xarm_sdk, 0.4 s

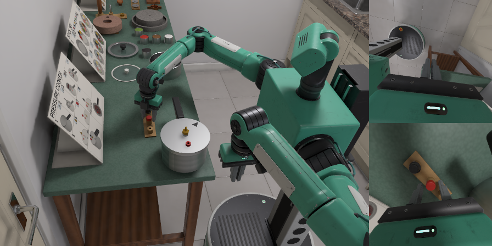R 572 -289 905, -1 0 -100, -87 49 1, 42. L 353 250 1143, -1 0 -100, 100 4 -1, 5. Camera 622 800 1874, -14 -72 -68, -99 14 6
right.set_servo_cartesian([572.2, -289.1, 905.5, 179.6, -0.4, -119.0])
right.set_gripper_position(321)
left.set_servo_cartesian([353.4, 249.8, 1142.8, -179.5, 0.0, 92.5])
left.set_gripper_position(36)

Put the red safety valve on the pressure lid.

right.set_servo_cartesian([572.2, -289.4, 907.6, 179.5, -0.5, -119.0])
right.set_gripper_position(150)
left.set_servo_cartesian([353.5, 249.7, 1142.8, -179.5, 0.0, 92.5])
left.set_gripper_position(56)
